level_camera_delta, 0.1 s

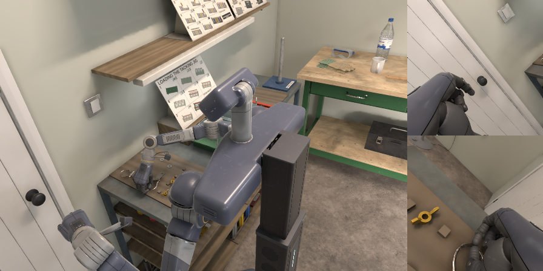R -342 1033 1055, 0 100 0, -44 0 -90, 0, tips 18 36 106, 20 53 107, 7 44 73, -10 40 65, -21 39 58. L -412 727 592, -31 88 37, 57 48 -67, 51, tips 15 -2 124, 14 -92 125, 6 -44 74, -10 -40 66, -21 -39 59. Base. Camera 1038, -4 57 82, 100 7 0

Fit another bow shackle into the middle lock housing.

R500500500500500500501t502513493i502489493m500500497r500500497l501501497 L500500500t500500500m500500500r500500499l500499500 B500500500
